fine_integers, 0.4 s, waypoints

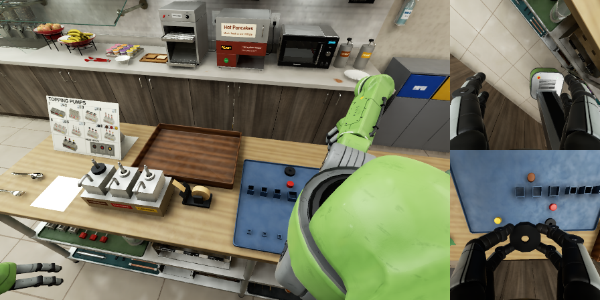R 290 -725 261, 0 0 -100, 70 71 0, 34, tips 19 -24 146, 18 25 146, -18 26 146, -18 -25 146. L 469 317 189, 0 0 -100, 0 -100 0, 126, tips 18 74 147, 18 -74 147, -18 -74 147, -18 74 147. Base. Head -35 45. Camera 99 -49 800, 58 -41 -71, -57 -82 0
29017,-72496,26065,11937,29038,-29,3351,1912,-2447,14621,1842,2504,14599,-1842,2550,14572,-1842,-2468,14568,46928,31700,18934,-31385,21,15,12610,1842,7399,14658,1842,-7407,14654,-1842,-7407,14654,-1842,7407,14654,0,0,0,-6110,7845

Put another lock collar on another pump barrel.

28812,-72734,26004,11927,29025,-8,1896,1836,-63,13677,1842,-857,13138,-1842,-704,13152,-1842,718,13216,46732,31496,19103,-31365,15,-19,12610,1842,7401,14657,1842,-7408,14653,-1842,-7408,14653,-1842,7408,14653,1009,1202,1,-6110,7846
